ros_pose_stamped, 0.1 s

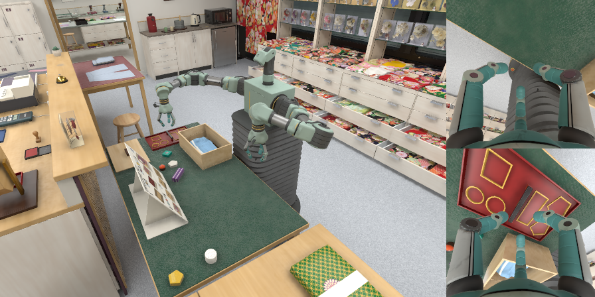R 539 -407 120, 0 0 -100, -100 -1 0, 50, tips 0 -33 146, 29 17 146, -29 17 147. L 330 331 200, 0 1 -100, 89 -46 0, 50, tips 0 33 146, 28 -17 147, -29 -16 146. Base. Camera 998 1226 972, -39 -74 -55, -87 49 -4
right_pose: {position: {x: 0.5390, y: -0.4073, z: 0.1201}, orientation: {x: 0.709, y: -0.705, z: 0.000, w: 0.001}}
right_gripper: {position: 0.0500}
right_thumb: {thumb_x: 0.0000, thumb_y: -0.0326, thumb_z: 0.1465}
right_index: {index_x: 0.0288, index_y: 0.0168, index_z: 0.1464}
right_middle: {middle_x: -0.0286, middle_y: 0.0167, middle_z: 0.1465}
left_pose: {position: {x: 0.3298, y: 0.3306, z: 0.2002}, orientation: {x: -0.855, y: -0.519, z: -0.002, w: 0.003}}
left_gripper: {position: 0.0500}
left_thumb: {thumb_x: 0.0000, thumb_y: 0.0332, thumb_z: 0.1464}
left_index: {index_x: 0.0284, index_y: -0.0166, index_z: 0.1466}
left_middle: {middle_x: -0.0285, middle_y: -0.0164, middle_z: 0.1463}
base: {forward: 0.0000, left: 0.0000, turn_left: 0.000}

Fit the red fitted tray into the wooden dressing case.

right_pose: {position: {x: 0.5407, y: -0.4081, z: 0.0908}, orientation: {x: 0.709, y: -0.705, z: 0.000, w: 0.001}}
right_gripper: {position: 0.0508}
right_thumb: {thumb_x: 0.0000, thumb_y: -0.0334, thumb_z: 0.1465}
right_index: {index_x: 0.0286, index_y: 0.0164, index_z: 0.1465}
right_middle: {middle_x: -0.0292, middle_y: 0.0167, middle_z: 0.1469}
left_pose: {position: {x: 0.3299, y: 0.3304, z: 0.2001}, orientation: {x: -0.855, y: -0.519, z: -0.002, w: 0.003}}
left_gripper: {position: 0.0501}
left_thumb: {thumb_x: 0.0000, thumb_y: 0.0339, thumb_z: 0.1464}
left_index: {index_x: 0.0283, index_y: -0.0167, index_z: 0.1466}
left_middle: {middle_x: -0.0294, middle_y: -0.0168, middle_z: 0.1466}
base: {forward: 0.0000, left: -0.0001, turn_left: 0.000}
